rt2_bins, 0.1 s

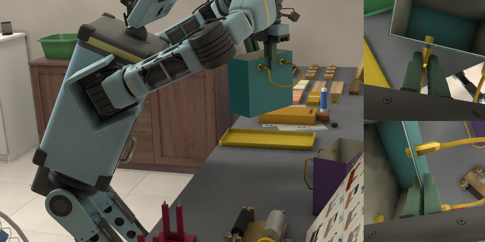R 515 -94 378, 1 1 -100, 65 -76 0, 3. L 475 21 382, 24 -27 -93, -75 -66 0, 10. Base. Camera 388 -1720 714, -8 95 -29, 100 7 -5

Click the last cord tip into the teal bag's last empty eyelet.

0 128 129 128 130 127 129 255 129 125 128 126 129 129 254 128 128 128
